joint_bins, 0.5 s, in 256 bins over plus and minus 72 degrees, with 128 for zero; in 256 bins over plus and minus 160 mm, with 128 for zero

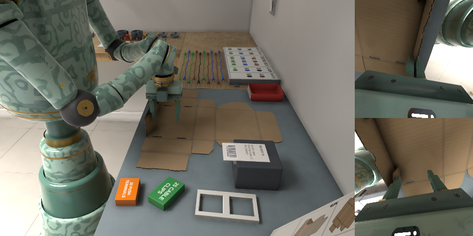R joints 31 1 -50 92 75 -138 19, 381 -4 59, 1 0 -100, 100 -4 1, 69. L joints 16 21 -40 115 81 -142 11, 326 138 47, 0 0 -100, -100 4 0, 3. Torso joints 438. Base. Camera 506 -801 518, -9 86 -50, 100 10 -2

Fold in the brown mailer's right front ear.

128 143 138 133 131 135 111 118 128 128 128 128 128 128 128 0 128 128 128 128
